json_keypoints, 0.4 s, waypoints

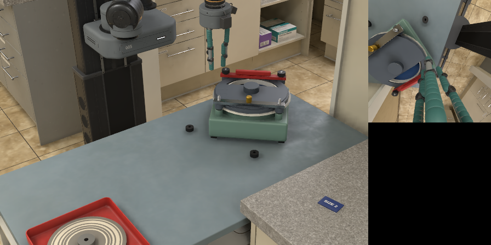R 401 168 196, 0 0 -100, -54 -84 0, 37. Base. Camera 1741 -798 993, -72 45 -53, 55 84 -3
{"arm": {"points": [401.4, 168.2, 315.9, 417.0, 192.1, 195.9, 385.9, 143.8, 195.9]}, "base": [0.0, 0.0, 0.000]}

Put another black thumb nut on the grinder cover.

{"arm": {"points": [433.0, 72.0, 309.1, 430.5, 100.0, 189.0, 434.5, 42.7, 189.3]}, "base": [0.0, -0.4, 0.000]}
